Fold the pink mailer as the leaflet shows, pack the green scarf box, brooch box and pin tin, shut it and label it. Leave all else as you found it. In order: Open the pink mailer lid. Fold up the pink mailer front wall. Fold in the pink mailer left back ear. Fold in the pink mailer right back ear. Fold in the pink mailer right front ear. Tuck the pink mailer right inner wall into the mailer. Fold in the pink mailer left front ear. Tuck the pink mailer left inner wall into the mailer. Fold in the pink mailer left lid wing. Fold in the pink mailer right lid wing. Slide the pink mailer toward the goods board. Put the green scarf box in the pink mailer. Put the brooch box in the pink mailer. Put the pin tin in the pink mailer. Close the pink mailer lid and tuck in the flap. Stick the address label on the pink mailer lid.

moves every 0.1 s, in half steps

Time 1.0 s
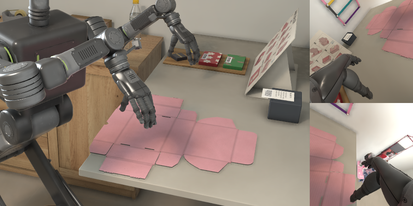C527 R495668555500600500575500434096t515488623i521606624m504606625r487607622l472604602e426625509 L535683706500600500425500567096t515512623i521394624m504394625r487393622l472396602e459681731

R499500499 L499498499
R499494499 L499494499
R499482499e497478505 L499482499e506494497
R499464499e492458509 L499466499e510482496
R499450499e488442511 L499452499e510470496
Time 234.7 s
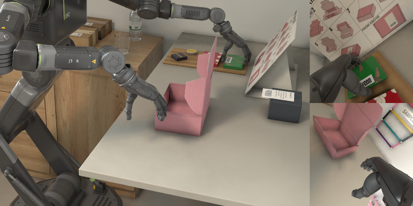C527 R500677573500600500598500521079t515499624i521594626m504594626r488595622l472595607e403618543 L600704755500600501404500528084t515504624i521406625m504404625r487407622l473409609e501646762

Lt500493501i500501501m500502500r501500500l500501500
Lt500487501i500503501m500504500r500501500
Lt500483501i500504501m500505500
Lt500486501i500506501
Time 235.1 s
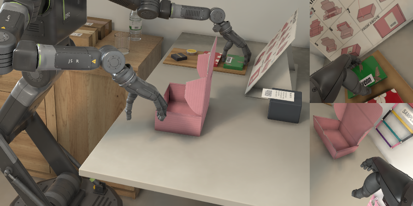C527 R500677573500600500598500521079t515499624i521594626m504594626r488595622l472595607e402618543 L600704755500600501404500528080t516501624i521406625m504406625r487406622l473410608e501646762

Lt499487501i500508501m500505500
hold
hold
hold
L497484500
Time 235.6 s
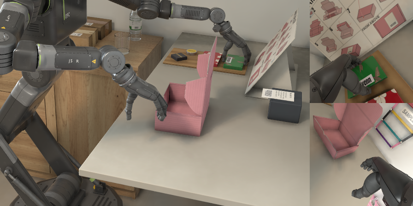C527 R500677573500600500598500520079t515499624i521594626m504594626r488595622l472595607e402618543 L600703755500600501404500528079t515501624i521407626m504406625r487406621l473409608e501646762

L496458501
L494432503
L490416504
L489414502
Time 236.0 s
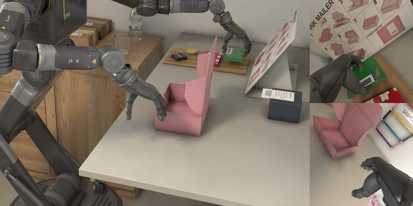C527 R500677573500600500598500521079t515499624i521594626m504594626r488595622l472595607e402618543 L599691755501600501404500528079t515501624i521407626m504406625r487406621l473409608e499644767

L491420502
L496440501
L497468500
hold
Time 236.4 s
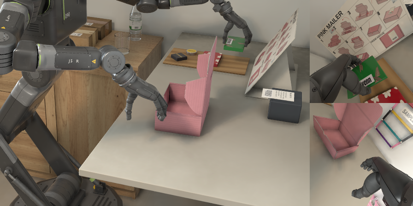C527 R500677573500600500598500521079t515499624i521594626m504594626r488595622l472595607e403618543 L598682755500600501404500528079t515501624i521407626m504406625r487406621l473409608e499641770

hold
L477496480
L454494458
L431496438e458526543
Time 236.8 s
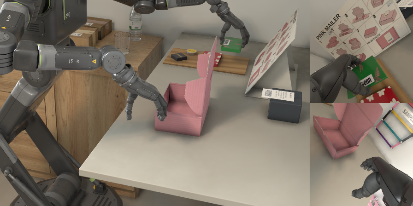C527 R500677573500600500598500521079t515499624i521594626m504594626r488595622l472595607e403618543 L593681750501600501404500528079t515501624i521407626m504406625r487406621l473409608e496644773

L425494431499498501500e458520540
L419496425499498501500
L419496422
L419496425
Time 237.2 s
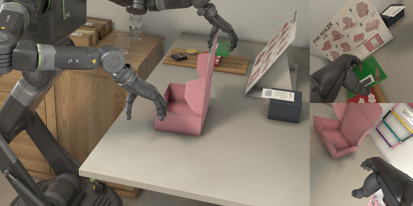C527 R500677573500600500598500521079t515499624i521594626m504594626r488595622l472595607e403618543 L578681736501600501404500527079t515501624i521407626m504406625r487406621l473409608e488648780

L419494425499498501500
L421494426
L422496425
L422496425
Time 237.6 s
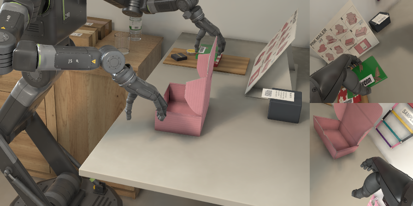C527 R500677573500600500598500521079t515499624i521594626m504594626r488595622l472595607e403618543 L565680723501600500403500526079t515501624i521407626m504406625r487406621l473409608e485651781

L421496423500498500500
L419496425
L421494426
L421496426
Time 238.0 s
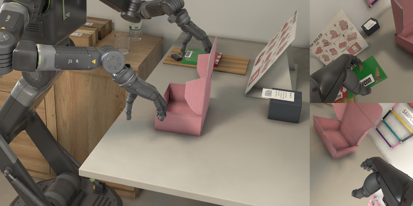C527 R500677573500600500598500521079t515499624i521594626m504594626r488595622l472595607e403618543 L550680708501600500403501525079t515501624i521407626m504406625r487406621l473409608e484656777

L422496425500498503500
L424496424
L428496422
L437498417500500500500
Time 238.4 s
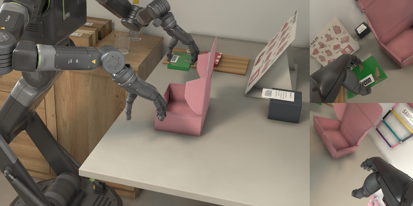C527 R500677573500600500598500521079t515499624i521594626m504594626r488595622l472595607e403618543 L533680691500600500403500524079t515501624i521407626m504406625r487406621l473409608e486662767

L447498408
L460498401e525520405
L473500398e525512399
L483502397e523506399
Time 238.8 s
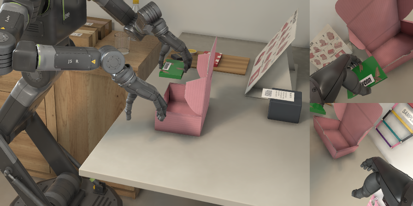C527 R500677573500600500598500520079t515499624i521594626m504594626r488595622l472595607e403618543 L526680671500600500403500524079t515501624i521407626m504406625r487406621l473409608e490667750

L487502396
L487502396
L487502396e517484405
L495504395e523472412
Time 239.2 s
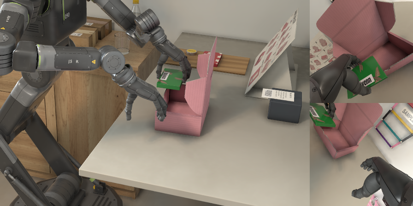C527 R500677572500600500598500520079t515499624i521594626m504594626r488595622l472595607e403618543 L524681650500600501403500524079t515501624i521407626m504406625r487406621l473409608e493666730

L506508398e518470415
L528518408e507476421
L547528423
L547554450
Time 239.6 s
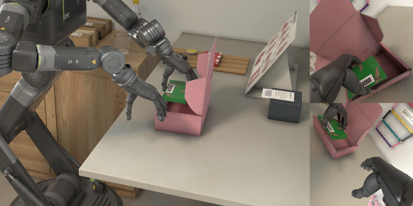C527 R500677572500600500598500520079t515499624i521594626m504594626r488595622l472595607e403618543 L530685632500600501403500524079t515501624i521407626m504406625r487406621l473409608e495661715

L534578472
L516588491
L506582500
L498560504
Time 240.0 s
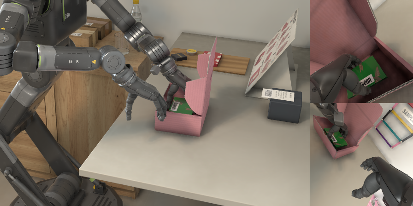C527 R500678573500600500598500521079t515499624i521594626m504594626r488595622l472595607e403618543 L534701630500600501403500524079t515501624i521407626m504406625r487406621l473409608e492664712

L498542504
L500518503
hold
hold
hold
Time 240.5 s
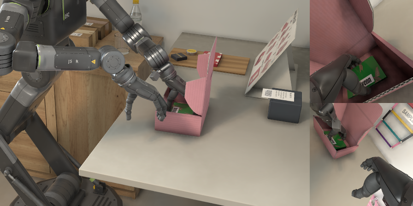C527 R500677573500600500598500520079t515499624i521594626m504594626r488595622l472595607e403618543 L534705630500600500403500524079t515501624i521407626m504406625r487406621l473409608e490666713

Le482514492
Le460530482
Le445540474
Le439538468
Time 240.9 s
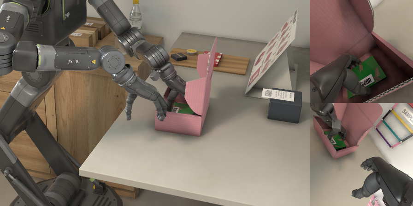C527 R500678573500600500598500521079t515499624i521594626m504594626r488595622l472595607e403618543 L534705630500600500403500524079t515501624i521407626m504406625r487406621l473409608e484670710

Le437534465
Le434528462
Le434524460
Lt501487501i500506500r500503501e452514468
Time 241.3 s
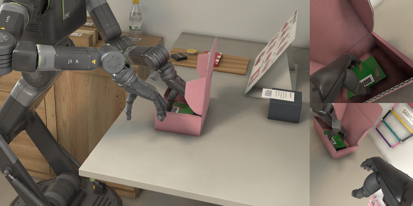C527 R500677573500600500598500520079t515499624i521594626m504594626r488595622l472595607e403618543 L534705630500600500403500524079t515501624i521407626m504406625r487406621l473409608e472676703

hold
hold
hold
L500502503500498500500t500493501i500504501m500502500r500501500
Lt500499500i500501500m500501500r500500499
